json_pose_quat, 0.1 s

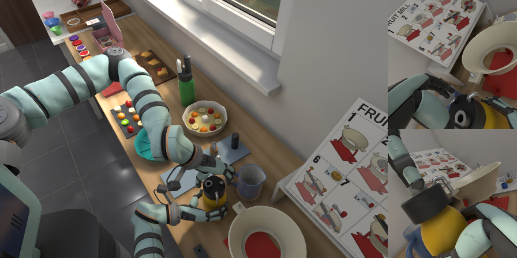R 486 126 896, 79 57 -25, 58 -81 0, 61, tips 13 4 104, 18 77 105, 4 78 105. L 484 123 994, -1 -1 -100, -99 10 1, 69, tips 13 2 105, 18 -80 105, 3 -80 105. Base. Camera 407 -190 1594, 8 65 -76, 98 -21 -7
{"right": {"position": [0.486, 0.126, 0.896], "rotation": [0.188, -0.751, -0.241, -0.585], "gripper": 0.061, "thumb": [0.013, 0.004, 0.104], "index": [0.018, 0.077, 0.105], "middle": [0.004, 0.078, 0.105]}, "left": {"position": [0.484, 0.123, 0.994], "rotation": [0.008, 0.670, -0.742, 0.000], "gripper": 0.069, "thumb": [0.013, 0.002, 0.105], "index": [0.018, -0.080, 0.105], "middle": [0.003, -0.080, 0.105]}, "base": [0.000, 0.000, 0.000]}

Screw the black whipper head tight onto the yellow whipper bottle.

{"right": {"gripper": 0.046, "thumb": [0.016, 0.046, 0.094], "index": [0.017, 0.047, 0.101], "middle": [0.004, 0.061, 0.103]}, "left": {"position": [0.486, 0.123, 0.978], "rotation": [0.003, 0.822, -0.569, -0.001], "thumb": [0.013, 0.001, 0.105]}}
